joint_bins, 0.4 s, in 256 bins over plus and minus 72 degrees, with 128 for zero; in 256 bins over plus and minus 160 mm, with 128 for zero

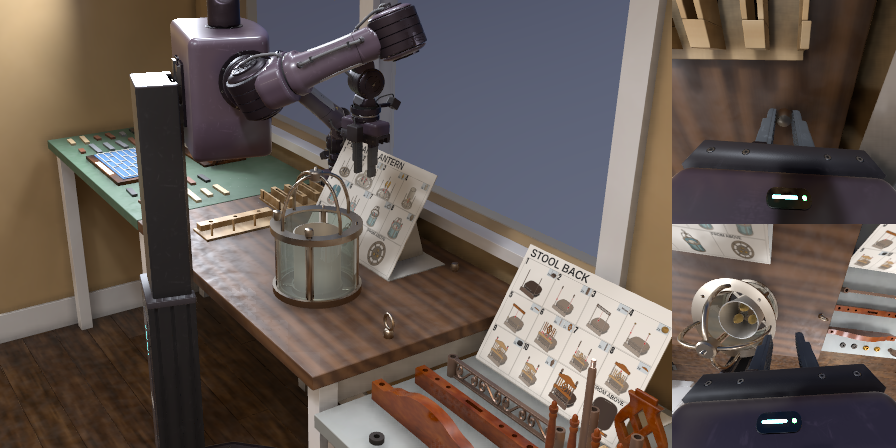R joints 119 31 -110 128 -71 16 159, 353 -84 349, 0 0 -100, 45 -89 0, 32. L joints 65 43 -122 35 -42 25 17, 487 525 18, -1 0 -100, 99 15 -1, 22. Torso joints 930. Base. Camera -286 -1860 990, 28 88 -38, 95 -30 0

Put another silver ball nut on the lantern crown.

128 128 128 128 128 128 128 74 142 142 130 150 118 118 126 1 128 128 128 128
